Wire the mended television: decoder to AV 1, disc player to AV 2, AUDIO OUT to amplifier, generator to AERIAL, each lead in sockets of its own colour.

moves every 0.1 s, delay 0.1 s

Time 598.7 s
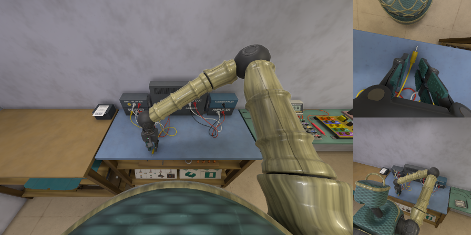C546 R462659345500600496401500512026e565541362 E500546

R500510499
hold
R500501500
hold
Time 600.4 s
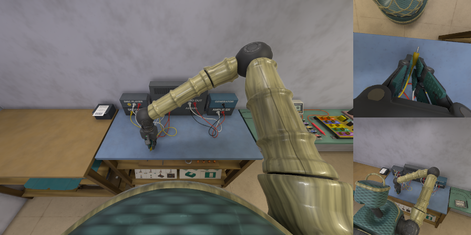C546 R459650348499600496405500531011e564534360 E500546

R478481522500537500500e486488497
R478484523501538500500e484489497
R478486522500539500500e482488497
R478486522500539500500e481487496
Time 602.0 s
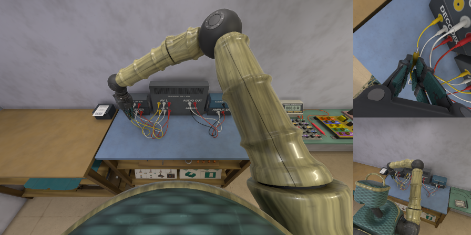C546 R421628386497600504585500552011e523516349 E500546

R480500523501535500500
R483507525501530500500
R488514523501521501500
R494517518501510501500
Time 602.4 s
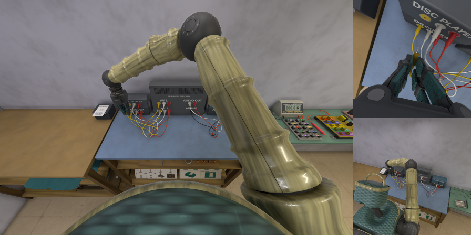C546 R413629397500600505600500506011e511521347 E500546

R499513511500503500500
R501507505
hold
hold
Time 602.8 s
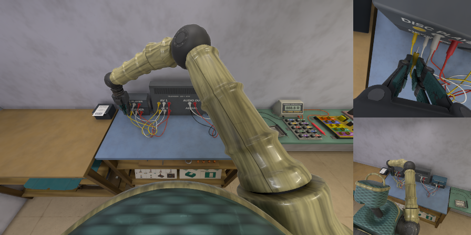C546 R413634401500600505600500500011e509524348 E500546

hold
hold
hold
R496499506
R493498513
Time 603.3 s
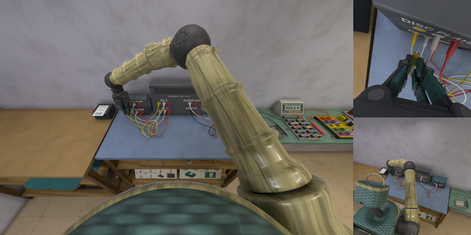C546 R413634401500600505600500500011e508525348 E500546

R493498515e496512503
R496499514
R499499511501500501500
R500500508
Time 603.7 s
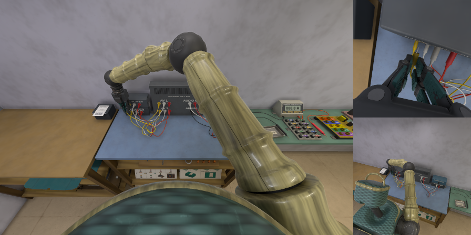C546 R410633407500600505600500500011e507530349 E500546

R500500507501500500500
R499500506501500500500
R499500504
hold
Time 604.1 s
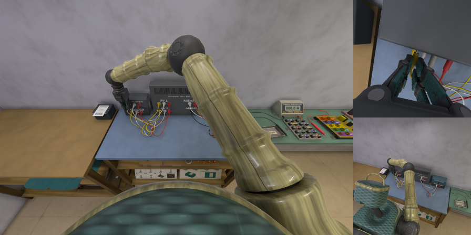C546 R410633409500600505600500500011e506530350 E500546

hold
hold
R500500506501500500500
R500500511502500500500
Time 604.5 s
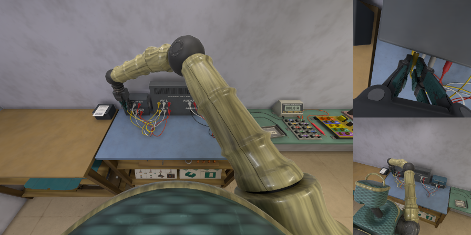C546 R410633410500600506600500500011e506531350 E500546

R500500514503500500500
R500500517
R500499514
hold
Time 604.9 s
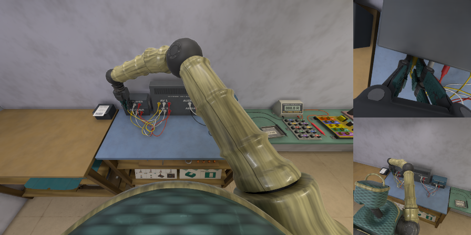C545 R410633413501600506600499499011e504532350 E500546

R500500508502499501500
R500500503501499501500
R500500502
hold
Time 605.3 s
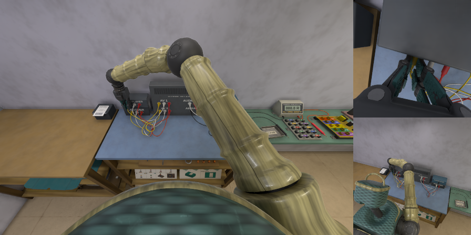C546 R410633412500600505600500500011e505532349 E500546

hold
R500500502501500500515
hold
R500500502
hold
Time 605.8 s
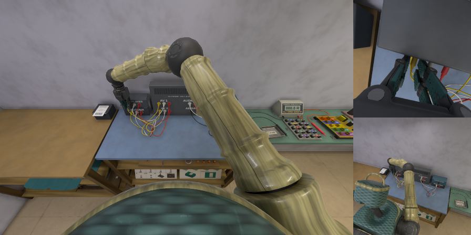C546 R410633412500600506600500500026e505532349 E500546

R501493498e505498501
R501483495
R509474488504502500500e518474497
R522470476510506500500e535460497
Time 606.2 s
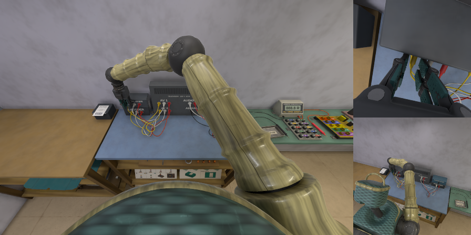C546 R411630411500600506600500500026e507530349 E500546

R535467470516509499500e545449492
R544465469520511498500e547449488
R547465470522512497500e541452484
R547466471522513496500e527451475
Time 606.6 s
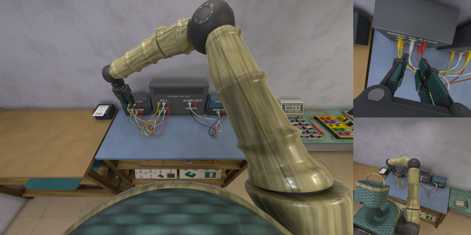C546 R426615399504595532599501486026e528505344 E500546

R541470475519511495500e510453469
R530478482514508495500e500464472
R518488490508506497500
R509496497503503498500
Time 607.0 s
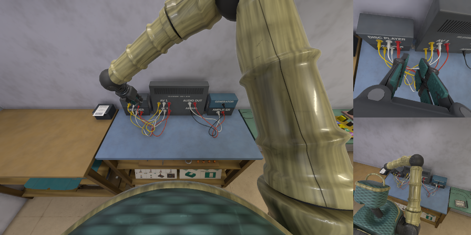C545 R441604390513584552596501474026e531491335 E500546

hold
hold
R499500500
hold
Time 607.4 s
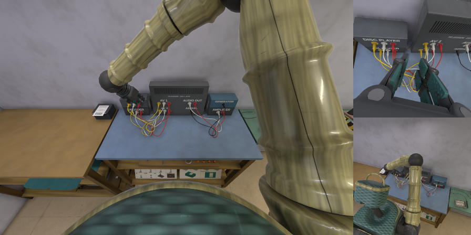C546 R443603389516582554596501471026e531488332 E500546

hold
R499500500
hold
hold
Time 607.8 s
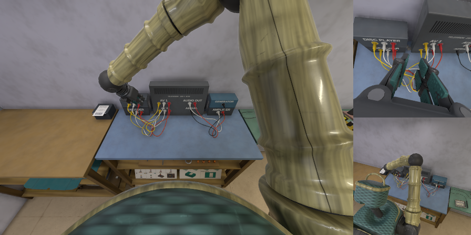C546 R443603389516582554596500471026e530488332 E500546

hold
hold
hold
hold
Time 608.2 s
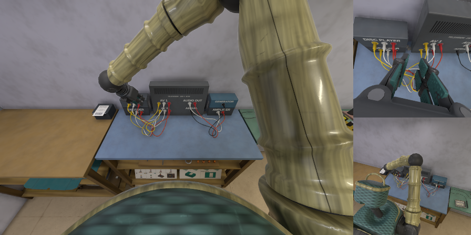C546 R443603389516582554596500471026e530488332 E500546

hold
hold
hold
hold
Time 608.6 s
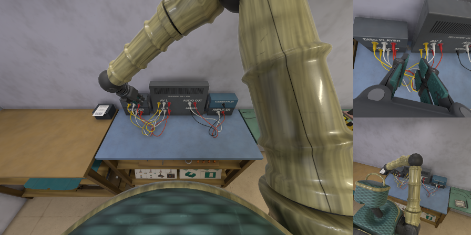C546 R443603389516582554596500471026e530488332 E500546

done
